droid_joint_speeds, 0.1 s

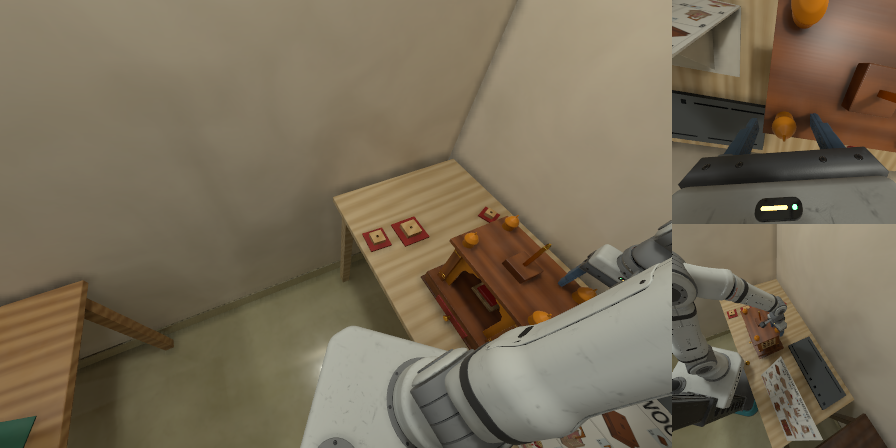R joints 46 13 125 0 41 -10, 338 -292 274, 0 0 -100, 60 80 0, 74. Torso joints 537. Base. Camera -6 169 819, 57 15 -81, 26 -97 0

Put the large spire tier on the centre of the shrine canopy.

[0.00, 0.00, 0.00, 0.00, 0.00, 0.00, 0.27, 0.000, 0.000, 0.000, 0.00]
